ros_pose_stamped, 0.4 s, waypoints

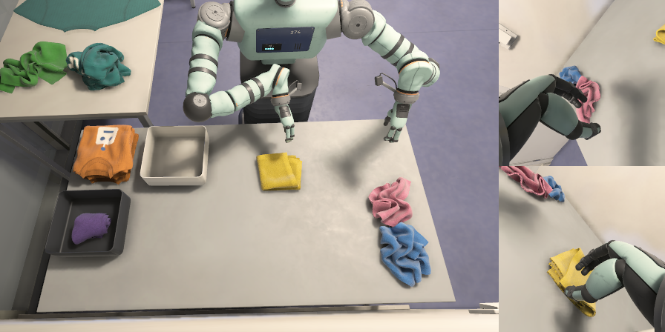R 384 11 853, 21 4 -98, 96 17 21, 31, tips 13 18 105, 17 61 106, 3 62 105. L 446 311 960, -9 0 -100, -99 8 9, 39, tips 13 -14 104, 18 -65 105, 3 -65 105. Base. Camera 948 -107 1797, -42 -2 -91, 2 100 -3
right_pose: {position: {x: 0.3842, y: 0.0114, z: 0.8529}, orientation: {x: 0.637, y: 0.763, z: 0.083, w: 0.066}}
right_gripper: {position: 0.0305}
right_thumb: {thumb_x: 0.0129, thumb_y: 0.0185, thumb_z: 0.1048}
right_index: {index_x: 0.0173, index_y: 0.0611, index_z: 0.1057}
right_middle: {middle_x: 0.0034, middle_y: 0.0620, middle_z: 0.1055}
left_pose: {position: {x: 0.4461, y: 0.3113, z: 0.9605}, orientation: {x: 0.676, y: -0.736, z: -0.030, w: 0.031}}
left_gripper: {position: 0.0390}
left_thumb: {thumb_x: 0.0127, thumb_y: -0.0136, thumb_z: 0.1044}
left_index: {index_x: 0.0176, index_y: -0.0651, index_z: 0.1053}
left_middle: {middle_x: 0.0030, middle_y: -0.0652, middle_z: 0.1051}
base: {forward: 0.0000, left: 0.0000, turn_left: 0.000}

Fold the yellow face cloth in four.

right_pose: {position: {x: 0.3942, y: 0.0063, z: 0.8379}, orientation: {x: 0.627, y: 0.767, z: 0.108, w: 0.086}}
right_gripper: {position: 0.0293}
right_thumb: {thumb_x: 0.0128, thumb_y: 0.0188, thumb_z: 0.1048}
right_index: {index_x: 0.0173, index_y: 0.0612, index_z: 0.1058}
right_middle: {middle_x: 0.0034, middle_y: 0.0617, middle_z: 0.1048}
left_pose: {position: {x: 0.4464, y: 0.3107, z: 0.9606}, orientation: {x: 0.676, y: -0.736, z: -0.031, w: 0.030}}
left_gripper: {position: 0.0389}
left_thumb: {thumb_x: 0.0128, thumb_y: -0.0134, thumb_z: 0.1044}
left_index: {index_x: 0.0176, index_y: -0.0658, index_z: 0.1053}
left_middle: {middle_x: 0.0030, middle_y: -0.0653, middle_z: 0.1050}
base: {forward: -0.0003, left: 0.0000, turn_left: 0.000}
